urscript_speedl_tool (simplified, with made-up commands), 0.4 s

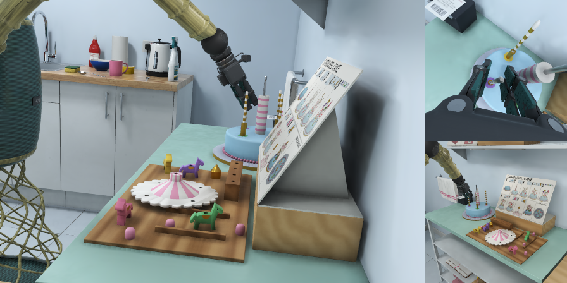R 139 229 1447, 56 82 14, 25 0 -97, 30. Base. Camera 1244, 2 25 97, 100 -8 0

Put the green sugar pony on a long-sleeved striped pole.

speedl(in_tool([0.106, 0.023, -0.167, 0.00, -0.02, 0.00]), a=5)
rq_move(188)
set_base([0.000, 0.000, 0.000])
